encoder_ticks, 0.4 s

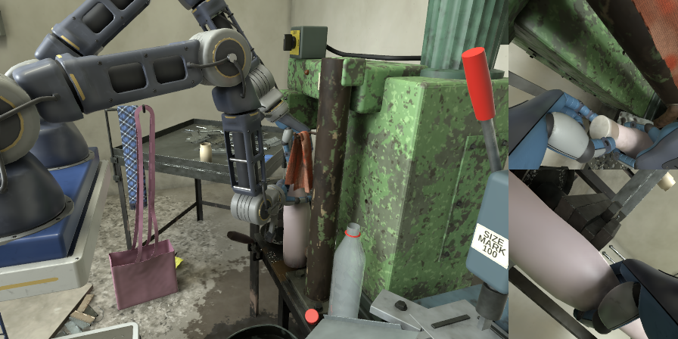R joints -19 74 -4 101 -21 -79 -79, 792 83 674, 98 0 -17, 0 100 0, 22, tips 12 21 103, 17 63 104, 3 50 104, -10 54 102. L joints 8 41 8 106 -79 -13 59, 765 86 783, 1 -7 -100, -93 37 -4, 16, tips 13 -19 104, 12 -59 105, 5 -36 56, -9 -34 49. Torso joints 429. Camera 411 -675 1066, 28 89 -35, 96 -29 1
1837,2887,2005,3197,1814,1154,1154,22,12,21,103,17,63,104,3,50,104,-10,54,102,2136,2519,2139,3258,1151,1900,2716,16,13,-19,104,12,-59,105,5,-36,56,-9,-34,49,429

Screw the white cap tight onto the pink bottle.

1837,2888,2004,3197,1814,1154,1153,8,16,43,96,17,49,101,4,43,101,-10,54,102,2116,2516,2113,3261,1076,1830,2400,1,16,-48,93,17,-29,93,5,-37,53,-9,-36,47,428
